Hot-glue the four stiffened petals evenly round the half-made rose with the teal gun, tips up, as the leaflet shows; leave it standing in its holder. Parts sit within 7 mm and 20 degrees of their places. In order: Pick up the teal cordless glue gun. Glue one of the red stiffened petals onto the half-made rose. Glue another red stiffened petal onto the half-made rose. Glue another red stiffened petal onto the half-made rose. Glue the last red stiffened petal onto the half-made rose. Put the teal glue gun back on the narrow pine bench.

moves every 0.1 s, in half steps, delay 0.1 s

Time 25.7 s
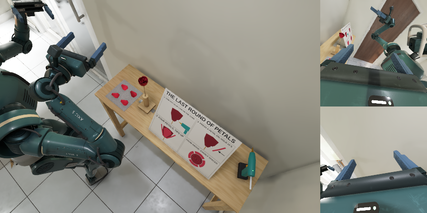C563 R439616371537508593593502463110e454672291 L368641427562508422428465439110e302703454

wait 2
B500497501
B501494502
B501491503
B502489504
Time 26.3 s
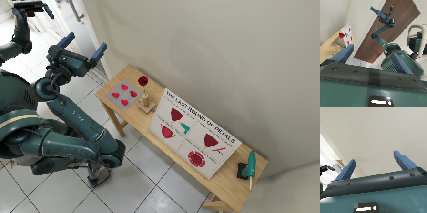C563 R440616370537508593593502463110e455672291 L369641426562508422429465439110e302703453

B502487505
B502484505
B502481506
B503478507
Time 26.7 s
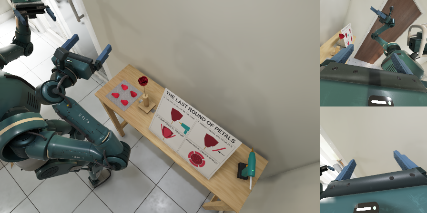C563 R444616368535508593593502464110e460672289 L372641423564508423430465438110e305703449

B504476508
B504474509
B504472510
B504471510
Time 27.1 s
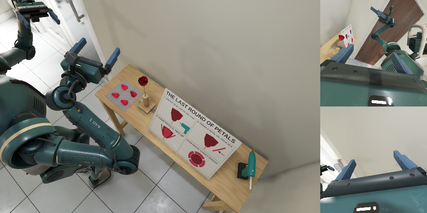C563 R451616364533508594594502467110e468672286 L378641417565508425431465437110e310703442

B504468511
B505466512
B505465512
B506464512
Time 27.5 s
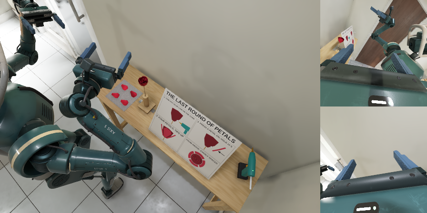C563 R461616359530508595595502470110e480672281 L386641410568508427433465434110e316703433

B506462513
B506461514
B505460514
B505459513
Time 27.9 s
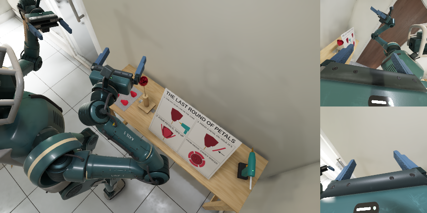C563 R472616354526508596596502473110e494672277 L395641402571508430436465432110e325703422

B506459514
B507458514
B506458514
B506458514
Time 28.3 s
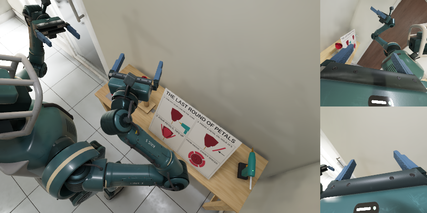C563 R485616348523508597597502477110e510672273 L406641394573508432439465429110e335703411

B506459515
B506459514
B506459514
B506460514
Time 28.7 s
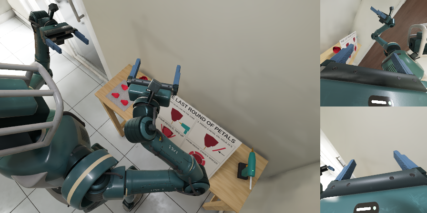C563 R498616344519508598598502481110e526672269 L417641385576508436441465427110e345703400

B506461514
B506462513
B505463512
B505465512
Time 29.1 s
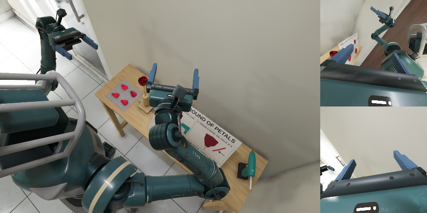C563 R510616340515508599599502485110e541672266 L428641378579508439444465425110e356703390

B505466512
B505468511
B504470510
B504472509
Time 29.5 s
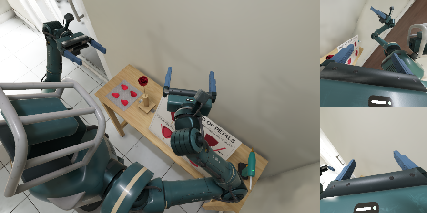C563 R521616337511508599599502488110e554672264 L437641373580508441447465423110e365703382

B503474509
B503476508
B503479507
B503481506
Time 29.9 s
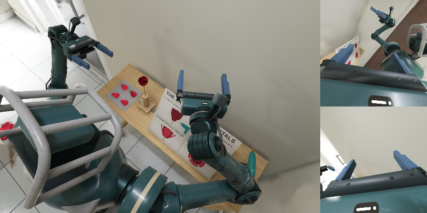C563 R529616334509508599600502491110e565672263 L444641368582508443449465422110e372703375

B502484506
B502486505
B502489504
B501492503
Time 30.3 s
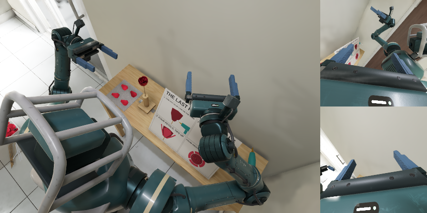C563 R534616333507507599600502492110e571672262 L449641366583508444450465421110e377703371

B501495502
B500497501
hold
hold
